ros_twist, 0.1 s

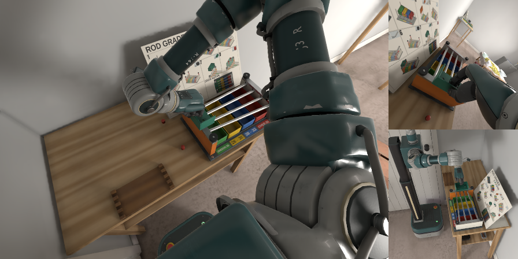R 404 -211 173, 1 -13 -99, 1 -99 13, 0, tips 15 39 124, 23 53 125, 7 53 125, -10 42 56, -22 42 51. Base. Head -32 59. Camera 111 -40 629, 44 -27 -85, -53 -85 0

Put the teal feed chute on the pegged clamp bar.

twist: {linear: {x: 0.003, y: 0.003, z: -0.044}, angular: {x: -0.06, y: -0.01, z: -0.04}}
gripper: {position: 0.000}
thumb: {thumb_x: 0.000, thumb_y: 0.000, thumb_z: 0.000}
index: {index_x: 0.000, index_y: 0.000, index_z: 0.000}
middle: {middle_x: 0.000, middle_y: 0.000, middle_z: 0.000}
ring: {ring_x: 0.000, ring_y: 0.000, ring_z: 0.000}
little: {little_x: 0.000, little_y: 0.000, little_z: 0.000}
cmd_vel: {linear: {x: 0.000, y: 0.000}, angular: {z: 0.00}}
head: {pan: 0.00, tilt: 0.00}
